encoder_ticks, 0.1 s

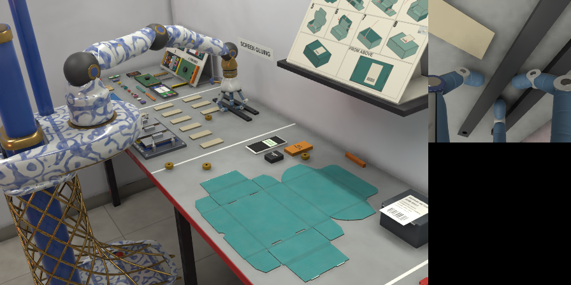R joints -29 83 -43 46 49 64 -6, 670 145 4, 0 -1 -100, 100 3 0, 41, tips 0 -31 134, 23 14 132, -24 14 131. Torso joints 558. Base. Camera -217 -1439 808, 39 79 -47, 87 -48 -7
1718,2990,1556,2574,2601,2780,1984,41,0,-31,134,23,14,132,-24,14,131,558,0,0,2048

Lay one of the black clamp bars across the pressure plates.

1719,2994,1558,2571,2601,2776,1984,38,0,-29,132,20,12,131,-21,12,130,558,0,0,2048
